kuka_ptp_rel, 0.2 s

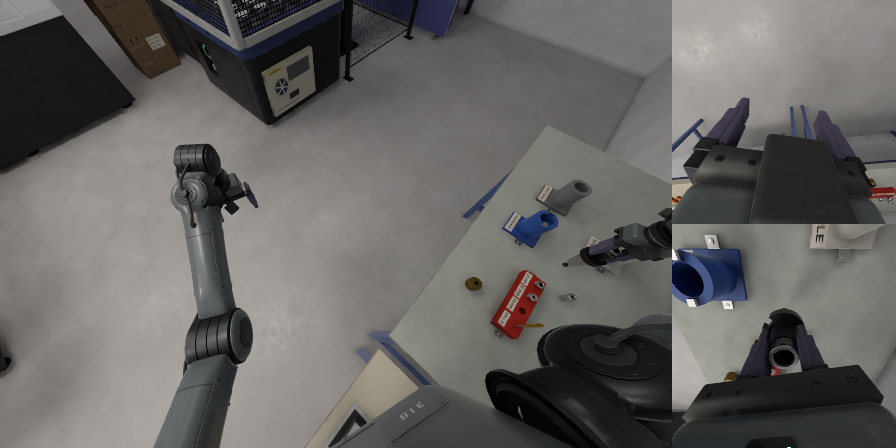R joints 33 112 -97 69 -33 36 -55, 41 -825 164, 0 1 -100, -86 -51 -1, 36. L joints 46 -12 -6 64 -11 -112 24, 636 88 221, 0 0 -100, 0 -100 0, 94. Torso joints 549. Camera 215 -27 801, 38 -19 -90, -45 -89 0

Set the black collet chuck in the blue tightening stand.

R: PTP_REL {A1 1.50, A2 2.64, A3 4.87, A4 1.02, A5 -7.83, A6 -0.65, A7 3.91}
R: GRIP(0.0)
L: PTP_REL {A1 -0.01, A2 0.10, A3 0.02, A4 -0.02, A5 -0.04, A6 0.04, A7 -0.05}
